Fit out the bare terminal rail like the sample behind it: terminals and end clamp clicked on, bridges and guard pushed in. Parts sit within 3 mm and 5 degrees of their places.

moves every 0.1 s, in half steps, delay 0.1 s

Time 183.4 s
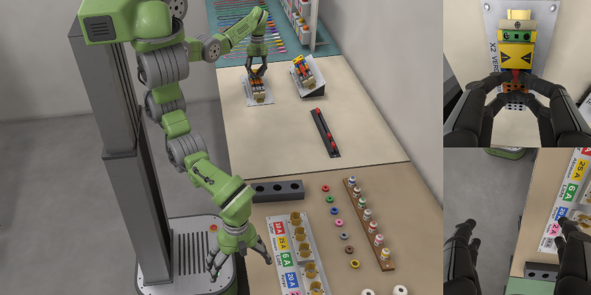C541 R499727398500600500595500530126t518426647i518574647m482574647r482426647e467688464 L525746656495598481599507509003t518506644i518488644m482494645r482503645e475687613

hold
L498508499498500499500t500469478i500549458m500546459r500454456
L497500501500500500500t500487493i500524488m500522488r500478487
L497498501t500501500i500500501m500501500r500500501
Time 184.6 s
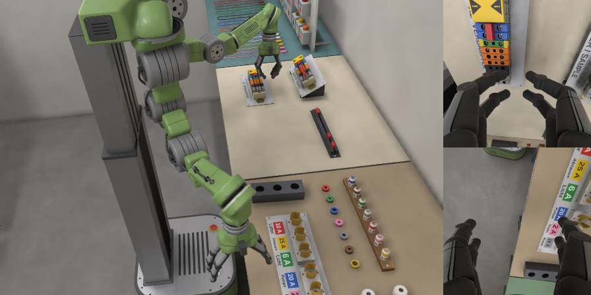C541 R500727399500600500595500530126t518426647i518574647m482574647r482426647e467688464 L542738638496598481599506509034t518523646i518474646m482477646r482522647e481685607

L576500415499500496500r500503500
L576498415499500496500i500501500m500499500
L575498414499500496500
L576498417499500496500
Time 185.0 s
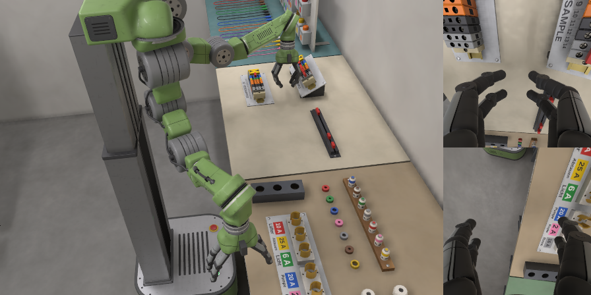C541 R500727399500600500595500530126t518426647i518574647m482574647r482426647e467688464 L561738616498598481600504509035t518525647i518474646m482475646r482525647e489686602

L576498417499500496500
L576498415499500496500
L576500417498500493500
L570510423
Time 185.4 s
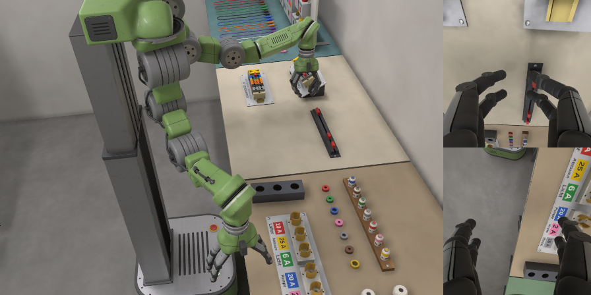C541 R500727399500600500595500530126t518426647i518574647m482574647r482426647e467688464 L577738598500598480600501509035t518525647i518475646m482475646r482525647e500684596

L560522433
L538534459
L513540485
L500526500
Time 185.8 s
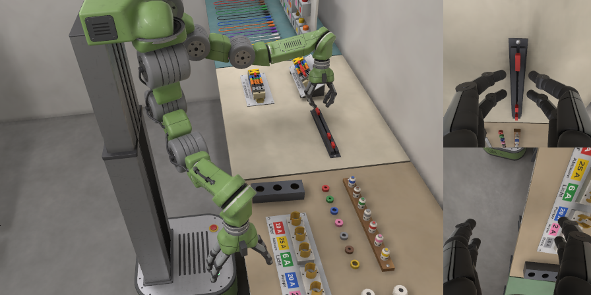C541 R500727398500600500595500530126t518426647i518574647m482574647r482426647e467688464 L584746590500598480600501509035t518525647i518475646m482475646r482525647e507683592

L497508503
Le496490501
L497500503501500498500
hold
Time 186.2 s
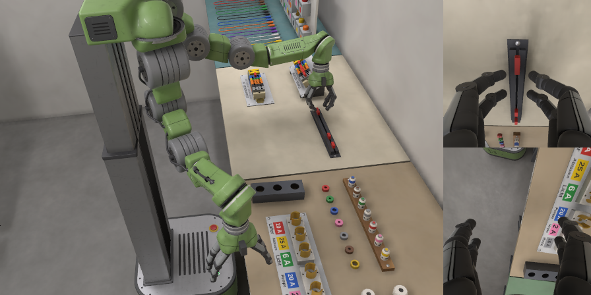C541 R500727399500600500595500530126t518426647i518574647m482574647r482426647e467688464 L584746590502598480600500509035t518525647i518475646m482475646r482525647e507683592

hold
L497512501t500497500i500502500m500502500r500497500
L497524503498498499500t500495500i500504500m500504500r500495500
L497526503t500495500i500504500m500504500r500495500
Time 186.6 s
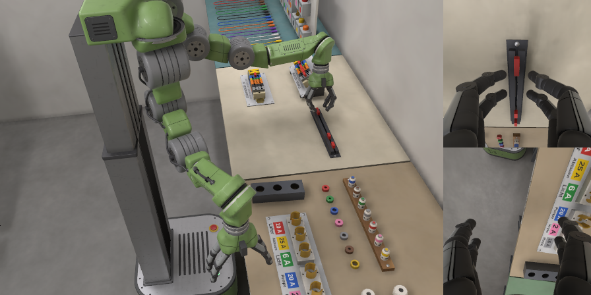C541 R500727399500600500595500530126t518426647i518574647m482574647r482426647e467688464 L584750590502598480600500509029t518521647i518477646m482477646r482522647e507683593

L499518504t500495500i500504500m500504500r500495500
L497512501t500495500i500504500m500504500r500495500
Lt500495500i500504500m500504500r500495500
Lt500495500i500504500m500504500r500495500
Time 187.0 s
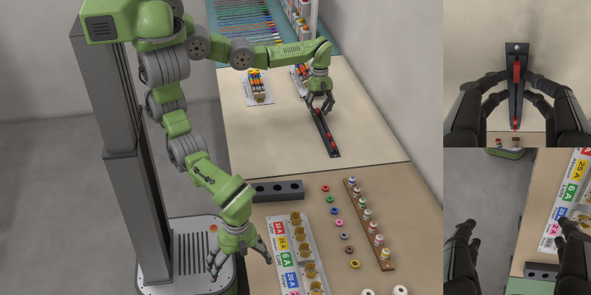C541 R500727399500600500595500530126t518426647i518574647m482574647r482426647e467688464 L584752590502598480600500510019t518516647i518481646m482481646r482517647e507684593

Lt500495500i500504500m500504500r500495500
Lt500495500i500504500m500504500r500495500
L497500501t500495500i500504500m500504500r500495500
Lt500495500i500504500m500504500r500494500
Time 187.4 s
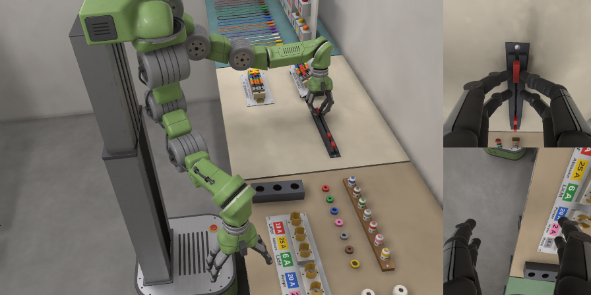C541 R500727399500600500595500530126t518426647i518574647m482574647r482426647e467688464 L584752590502598480600500510008t518510647i518486647m482487646r482510647e507684593

Lt500499500i500499500m500504500r500494500
Lt500500499m500504500r500495500
Lm500504500
L497498501m500504500
